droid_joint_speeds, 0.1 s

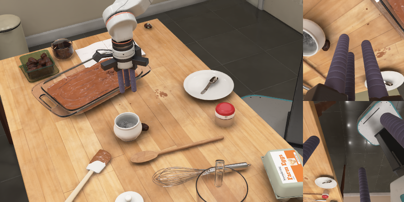R joints 124 21 77 113 91 94 -123, 435 40 251, 0 0 -100, 0 -100 0, 116. L joints 134 37 -42 70 29 -64 -16, 472 770 102, -1 0 -100, 44 -90 -1, 28. Torso joints 786. Camera -7 1716 892, 30 -72 -63, -94 -35 -5

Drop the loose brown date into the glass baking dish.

[-0.01, 0.01, -0.01, -0.01, 0.00, 0.00, -0.01, 0.00, -0.02, -0.01, 0.01, -0.01, 0.00, -0.01, 0.01, 0.76, 0.000]
